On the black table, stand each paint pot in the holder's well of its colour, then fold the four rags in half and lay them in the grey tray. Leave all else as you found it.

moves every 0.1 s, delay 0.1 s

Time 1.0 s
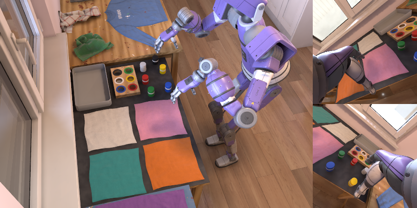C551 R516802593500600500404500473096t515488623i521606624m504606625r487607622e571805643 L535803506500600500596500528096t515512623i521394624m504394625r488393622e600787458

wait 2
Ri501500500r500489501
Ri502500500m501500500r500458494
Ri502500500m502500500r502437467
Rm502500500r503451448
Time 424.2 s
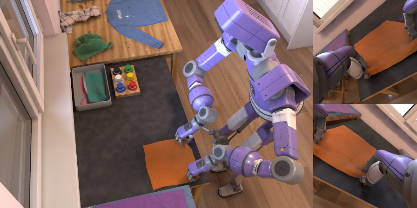C551 R535848465498600499402498479010t516529624i521554625m504554625r487556621e551800546 L544849420498600500598502521011t516472624i521446625m504446625r487444622e619764381

Ri500495499m500495500r500496500 Lt499493500r500506500
Rt500506500i500495499m500495500r500495500 Lt500491500i500506499m500506500r500506499
Rt500506500m500495500r500495500 Lt500490499
Rt500507500m500499500r500495500 Lt500489499
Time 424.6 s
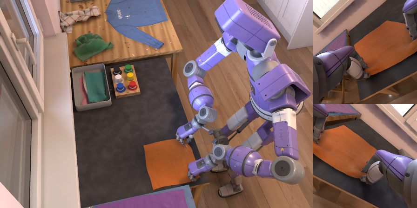C551 R536848465498600499402498479002t515533625i521549625m504550626r487552621e551800546 L545848420498600500598502521004t515470626i521451625m504451626r487451622e619764381

Rt500509499i500497499 Lt500487498
Rt501512497i499495498m501495498 Lt500487499
Rt503529488i498485493m501489495 Lt500487498
Rt506542477i496476487m502485492 Lt502474491i499510496m501505497
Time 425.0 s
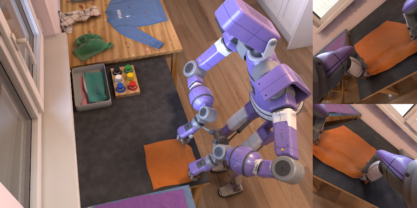C551 R536848465498600499402498479000t515535626i521549625m504548626r487547621e551800546 L545848420498600500598502521000t515468627i521452625m504453626r487453621e620763381

Rt507546473i498473485m502486492 Lt504458480i498519490m501510494
Lt507448469i496526485m502514491
Lt507449470
hold
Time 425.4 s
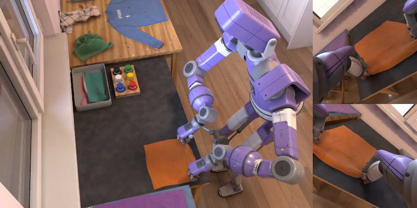C551 R536848465498600499402498479000t514538625i521549625m504546625r487547621e551800546 L545848420498600500598502521000t515466626i521452625m506454625r487453621e619764381

Li496526485
Lt507451471
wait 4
R498500500 L498501498
R498498500 L498499498
R498494500t507543474 L498494499m502512493
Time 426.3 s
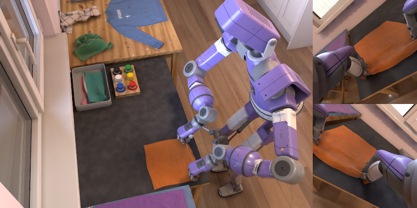C551 R536848465498600499402498479000t515538625i521549625m504546625r487547621e551800546 L545848420498600500598502521000t515464626i522451625m504454625r487453621e619764381

R499488500500501500500 L498488500500500501500
R498483499 L497483500
R496479498 L496479500
R493475498 L493475499
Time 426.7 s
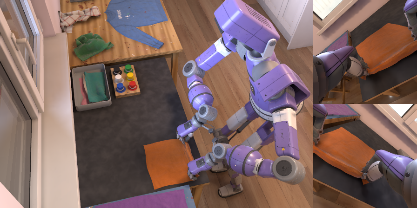C551 R535844465498600499402498480000t514538624i521549625m504546625r487547621e550799545 L544844420497600500598503521000t515464626i522451625m504454625r487453621e620762381

R491472498e488488495 L491472499
R489469497501500499500 L489469499
R487467497 L488468498500501499500
R486466497 L486466497
